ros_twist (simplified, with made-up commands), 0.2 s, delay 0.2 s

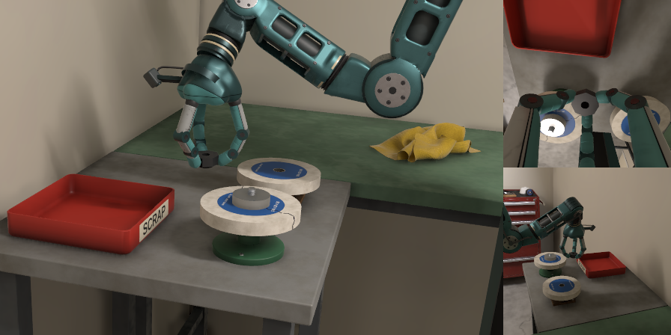R 457 11 117, -1 0 -100, -59 -81 0, 33, tips 0 -28 150, 20 11 150, -20 12 150. Base. Camera 365 1029 434, 2 -95 -31, -100 -4 6

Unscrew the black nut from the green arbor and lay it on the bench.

twist: {linear: {x: 0.135, y: -0.153, z: -0.046}, angular: {x: 0.01, y: -0.03, z: -0.69}}
gripper: {position: 0.018}
thumb: {thumb_x: 0.000, thumb_y: 0.000, thumb_z: 0.000}
index: {index_x: 0.000, index_y: 0.000, index_z: 0.000}
middle: {middle_x: 0.000, middle_y: 0.000, middle_z: 0.000}
cmd_vel: {linear: {x: 0.000, y: 0.000}, angular: {z: 0.00}}
